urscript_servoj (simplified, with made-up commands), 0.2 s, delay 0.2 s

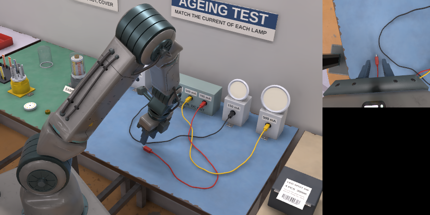R joints 31 34 46 127 -9 29 -84, 437 124 61, -6 33 -94, 98 21 0, 34. Torso joints 487. Base. Camera -138 -690 843, 51 66 -55, 80 -60 2
servoj([0.5390, 0.5951, 0.7999, 2.2089, -0.1553, 0.5065, -1.4743])
rq_move(176)
set_torso([0.487])
set_base([0.000, 0.000, 0.0000])

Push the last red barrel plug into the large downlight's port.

servoj([0.5284, 0.6068, 0.7876, 2.2086, -0.1633, 0.4947, -1.4713])
set_base([0.000, 0.000, 0.0003])
